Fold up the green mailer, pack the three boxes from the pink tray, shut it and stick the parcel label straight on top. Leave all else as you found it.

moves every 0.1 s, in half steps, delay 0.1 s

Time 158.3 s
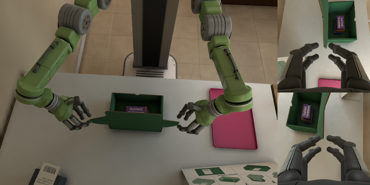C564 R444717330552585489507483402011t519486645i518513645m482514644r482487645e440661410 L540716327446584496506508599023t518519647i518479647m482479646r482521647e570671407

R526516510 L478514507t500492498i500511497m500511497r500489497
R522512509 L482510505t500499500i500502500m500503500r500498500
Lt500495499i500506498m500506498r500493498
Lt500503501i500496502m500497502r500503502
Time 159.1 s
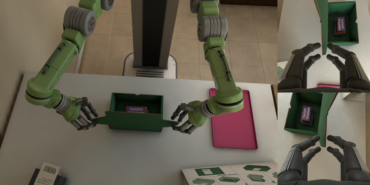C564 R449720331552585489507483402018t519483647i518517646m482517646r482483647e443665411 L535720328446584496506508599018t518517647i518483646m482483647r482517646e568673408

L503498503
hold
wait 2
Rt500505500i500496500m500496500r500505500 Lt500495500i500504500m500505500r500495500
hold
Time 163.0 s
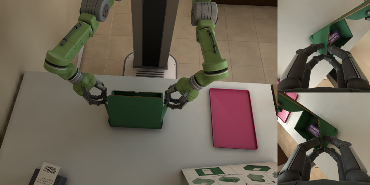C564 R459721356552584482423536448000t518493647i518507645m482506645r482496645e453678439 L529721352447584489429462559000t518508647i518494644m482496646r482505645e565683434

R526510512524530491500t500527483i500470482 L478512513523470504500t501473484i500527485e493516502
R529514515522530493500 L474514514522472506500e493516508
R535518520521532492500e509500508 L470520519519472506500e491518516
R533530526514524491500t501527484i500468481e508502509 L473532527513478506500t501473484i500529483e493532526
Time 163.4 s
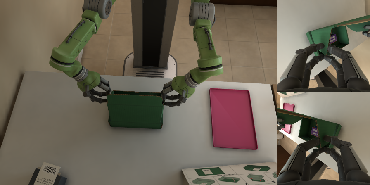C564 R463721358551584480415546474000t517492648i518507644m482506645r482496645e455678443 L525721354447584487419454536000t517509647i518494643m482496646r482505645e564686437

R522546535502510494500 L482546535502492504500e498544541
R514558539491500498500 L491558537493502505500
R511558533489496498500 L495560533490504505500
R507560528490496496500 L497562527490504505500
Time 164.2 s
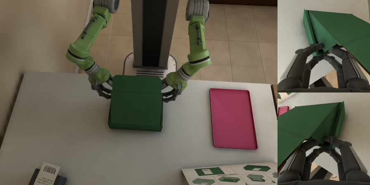C564 R468739369549580467413545481000t519491648i518506644m482506645r482496645e462691463 L522739365446580473417455532000t518509647i518494643m482496646r482505645e564701458

R502506504
hold
hold
R499504504502494501500t500515493i500483492m500483492r500517491 L502506504500506500500t500486494i500516493m500518491r500483492
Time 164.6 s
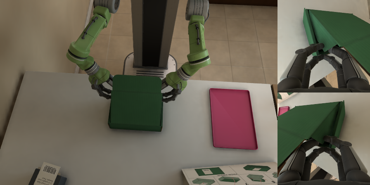C564 R468739369550580466413546480000t519491648i518506644m482506645r482496645e462691464 L522739366446580473417455532000t518509647i518494643m482496646r482505645e564701458

R496502505500492503500t500501500i500499500m500499500r500501500e497508495 L506504505498508499500t500501500i500501500m500501500r500499500e500500497
R495500506497490503500t500499500i500501500m500501500r500499500 L509502505497510497500i500499500m500499500r500501500
R493498505496492502500t500498500i500502500m500501500r500499500 L507500504497510497500t500501500i500498500m500499500r500501500
R493496505496492502500t500498499i500502500m500502499r500499499 L507498504495508496500t500501499i500498500m500499499r500501499
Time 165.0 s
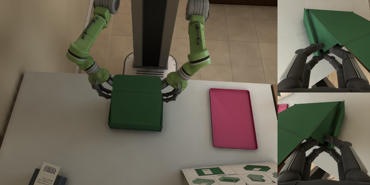C564 R467739370549580466413543476002t519490648i518508645m482507646r482494647e462693464 L523740366447580473417457536002t519511648i518493644m482494647r482507646e565701459

R493496505496492505500t500497499i500502499m500502499r500498499 L507498504495506496500t500502499i500498500m500498499r500502499
R493496505495492506500t500492499i500510501m500508500r500491500 L507496504493508496500t500509499i500490501m500490500r500508500
R495496509t500488499i500519501m500514501r500485500 L508496507t500513499i500483502m500484500r500514500
R497494521508506494500t500488500i500517502m500515502r500484501 L507494522510494506500t500512500i500483502m500484501r500515501
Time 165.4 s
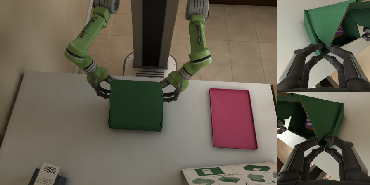C564 R465739370548581466413539469009t519486647i518511645m482510645r482491646e461693464 L525739366448581473418461542009t519514647i518489644m482491646r482510646e565702459

R497490537522514484500t500493500i500509501m500511501 L511490536523486513500i500490502
R482482535526514486500i500501501 L522482533528486511500i500497501
R465472522524510491500 L537472519526490504500e506484481
R452468509519506493500e486484480 L550468504521494503500e509492468
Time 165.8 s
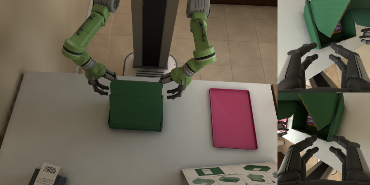C564 R464737376552581472415548481035t519475647i518526647m482524647r482476647e461691465 L528737372445581479418452531036t519525647i518474647m482476647r482524646e566699461

R449470500514504493500r500499500 L551468494514496505500r500501500e512496465
R466482499 L534482495e507498477
R487490502503500500500e489544482 Le505496488
Re495556490 L502498504
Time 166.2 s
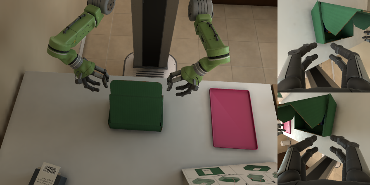C564 R454731377555581478416554489034t519475647i518525647m482525647r482475647e456687459 L537731372443581486418447523035t519526647i518474647m482475647r482525647e567698456

R502498504
hold
hold
hold
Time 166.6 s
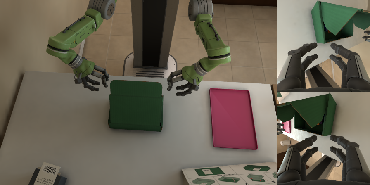C564 R454731378554581478416553489034t519475647i518525647m482525647r482475647e456694458 L537731372443581486418447523035t519526647i518474647m482475647r482525647e567698456

R503500500 L500500500
R503500500 L500500500
hold
hold
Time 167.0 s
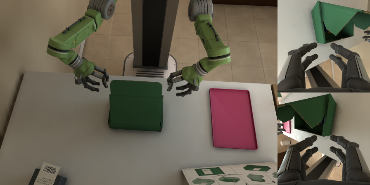C564 R454731377555581479416553489034t519475647i518525647m482525647r482475647e456694458 L537731372443581486418447523035t519526647i518474647m482475647r482525647e567698455

R498454496497498492500t500504500i500496500m500497500r500503500 L500500503502500501500t500496500i500503500m500503500r500497500
R495408490490498484500t500506500i500494500m500495500r500505500e482472481 Lt500494500i500505500m500505500r500495500
R492388488487498481500m500495500e477476477 L502498501500500500500t500494500i500505500m500505500
R494388489489498482500t500502500i500498500m500499500r500501500e474474475 Li500505500m500504500r500496500
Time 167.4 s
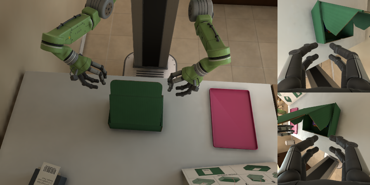C564 R454719376561576475421559486026t519479647i518521647m482522647r482478647e454691456 L537731372443581487419446522028t519521647i518478647m482478647r482522647e567698455

R498388487489498482500t500506498i500492498m500492498r500507498e476468473 Lt500494498i500507498m500508498r500493498
R512398489490498481500t500501500i500499500m500498500r500502500e483474477 Lt500499500i500502500m500501500r500498500
R550428491493498486500e503496487 Le501498498
R587460492495498493500e525516498 L501498496e501496498
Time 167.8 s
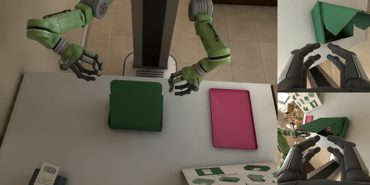C564 R455696372570565471429567480018t519483646i518517646m482517646r482482646e449685452 L537731372443581487418447522018t519517646i518483646m482483646r482517646e567698455

R609480494i500501500 L499486465504498493500t500501500
R613492496 L495470429506494487500
R611510489 L493464411509492484500
R602524484 L490466409509492484500
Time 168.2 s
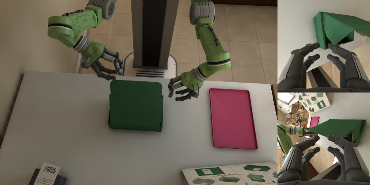C564 R479692371571564470430568479020t519482647i518518647m482518647r482481646e456689452 L536728361449585488415451518021t519518647i518482646m482481647r482518646e567694446

R573530484 L479472415506494484500
R543532493 L464480423503494487500
R523538523500502503500 L442494439501494490500
R512546550501504508500 L423506454
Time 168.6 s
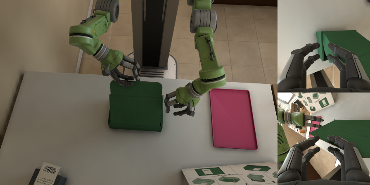C564 R493699367571564471430568479020t519482647i518518647m482518647r482481647e462694453 L530723343458590492410459512021t519518647i518482646m482481647r482518646e563683426

R508550560499506513500 L415514460497498497500
R509554559501506514500 L415516460
R509558553502504515500 L415518460497500497500
R507562546504504517500 L415522460
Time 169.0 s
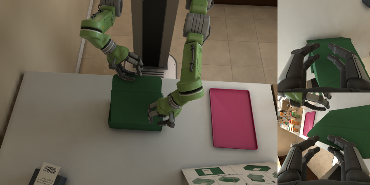C564 R495710380563571468423561482020t519482647i518518646m482518647r482481647e465700466 L512726334460591492409461512021t519518647i518482646m482481647r482518646e554679415

R507566541505506515500 L415526463496498499500
R507568538505506515500i500502501 L416530474496498499500
R505570534505504515500 L420536494
R506570529504504514500 L433540510
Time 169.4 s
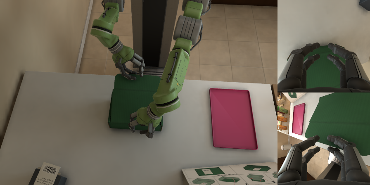C564 R496725387553579468415552488020t519482647i518518646m482518647r482481647e467705478 L494732327462592491408463512021t519518647i518482646m482481647r482518646e544674407

R504574522 L456534514
R504570517 L476520509
R502544510502500501500i500502501 L492508503
R502516504
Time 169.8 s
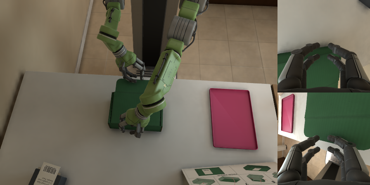C564 R496740392548582468413548489020t519482647i518518647m482518647r482481647e468709486 L485738329462592490408463512021t519518647i518482646m482481647r482518646e539675406

Ri500503501
hold
L500498503
hold
Ri500503500 L502496504
L502496504
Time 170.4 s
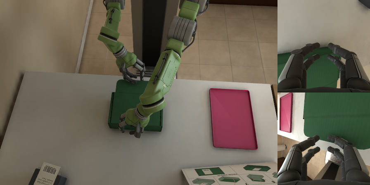C564 R496741392548582469412547490020t519482647i518518647m482518647r482481647e468710486 L485739329462592490408463512021t519518647i518482646m482481647r482518646e538675406

Ri500503500
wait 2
Re500486500 L502506504e500490497
Ri500502501 L502514507e498494499
L502518507e500502500
